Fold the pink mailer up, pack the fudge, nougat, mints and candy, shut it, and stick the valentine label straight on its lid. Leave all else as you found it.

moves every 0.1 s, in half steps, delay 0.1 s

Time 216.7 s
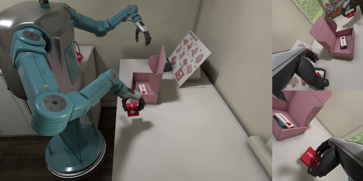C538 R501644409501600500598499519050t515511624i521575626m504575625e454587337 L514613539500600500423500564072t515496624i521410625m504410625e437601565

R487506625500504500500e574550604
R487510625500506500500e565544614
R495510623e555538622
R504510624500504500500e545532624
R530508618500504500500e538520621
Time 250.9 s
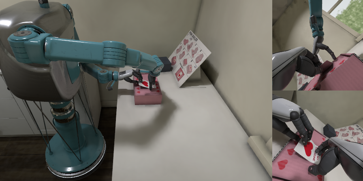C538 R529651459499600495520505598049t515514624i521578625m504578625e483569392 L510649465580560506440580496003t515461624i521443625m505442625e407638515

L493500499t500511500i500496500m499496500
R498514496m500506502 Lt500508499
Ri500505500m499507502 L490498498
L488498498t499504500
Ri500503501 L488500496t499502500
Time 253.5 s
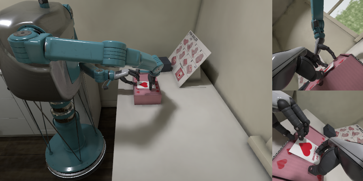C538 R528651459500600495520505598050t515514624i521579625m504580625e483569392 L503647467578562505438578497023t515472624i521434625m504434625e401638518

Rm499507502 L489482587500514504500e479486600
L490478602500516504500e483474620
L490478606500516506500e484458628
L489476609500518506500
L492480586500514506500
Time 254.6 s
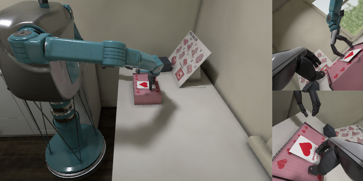C538 R528651459499600495520505598050t515514624i521579625m504580625e483569392 L499640497574567492433574508024t515472624i521434625m504433625e395626554

R472512496
R462510497
R457510496m501504502
R459512495m501502502
R459512495m501500502
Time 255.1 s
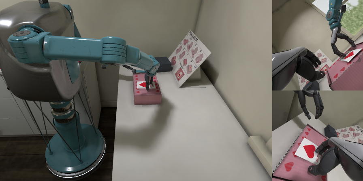C538 R522651459500600495520505598053t515514624i521580625m503585626e483563389 L500640497574567492433574508024t515472624i521434625m504433625e395626554

R459510495m502499501
R456512494i500499500m502497501
R456512494m502497500
R459510495m502496500
R459508495
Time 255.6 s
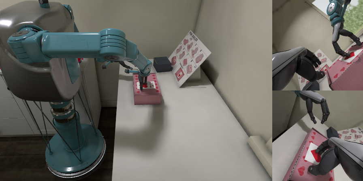C538 R513651458500600495520505598051t515514624i521579625m504582626e483556389 L500640497574567492433574508024t515472624i521434625m504433625e395626554

R464508496m501498500
R477508497m500499500
R488508498m500499500
hold
hold
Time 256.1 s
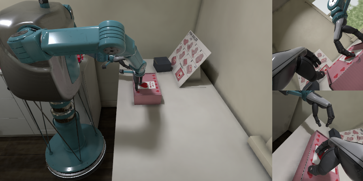C538 R507651458500600494520506598050t515514624i521579625m504579625e483553390 L500640497574567492433574508024t515472624i521434625m504433625e395626554

R501468482t500497500i500503500m500503501 L499494524499504503500t500504500i500497500m500497500
R508434462499502503500t500495500i500506500m500506501 L498488546500508504500t500509500i500491500m500491500
R522428432500504500500m500506500 L496484558500510504500t500514500i500486500m500486500
R527452404502506499500m500503499 L496484558502510504500t500515500i500486500m500486500
R532468385503508501500 L498486557502510504500e495440561
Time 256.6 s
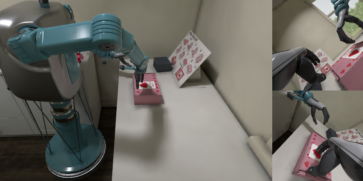C538 R511639445499600494523506597060t515510624i521585625m504585626e479545376 L499637508571569487432572512051t515486624i521420625m504420625e394617566

R534472379503508501500 L498484557502510504500
R532470380502508499500e456518390 L496484558500510504500i500498500
R528472386502506499500e454528400 L496486554500508504500
R518484425 L499492535502504504500
R509496470500502500500
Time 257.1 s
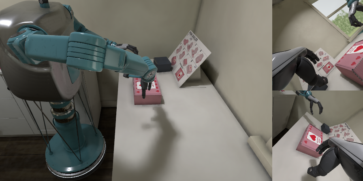C538 R518633417499600497528503596060t515510624i521585625m504585625e469550351 L498634520567572483430569518060t515491624i521416625m504416625e392603577

L502500504500500500500
hold
hold
hold
hold
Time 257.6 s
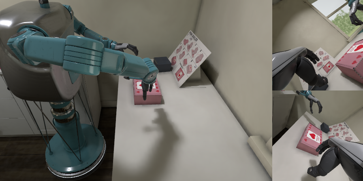C538 R518632417499600497529503596060t515510624i521585625m504585625e469550351 L498634521567572482430569518060t515491624i521416625m504416625e392602577

hold
hold
hold
hold
hold
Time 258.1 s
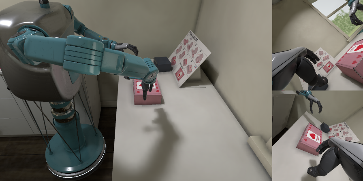C538 R518633417499600497529503596060t515510624i521585625m504585625e469550351 L498634521567572483430569518060t515491624i521416625m504416625e392602577

hold
hold
hold
hold
hold
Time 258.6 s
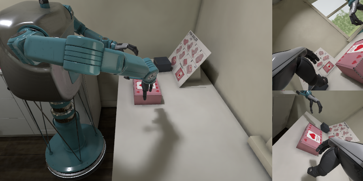C538 R518633417499600497529503596060t515510624i521585625m504585625e469550351 L498634521567572483430569518060t515491624i521416625m504416625e392602577

done
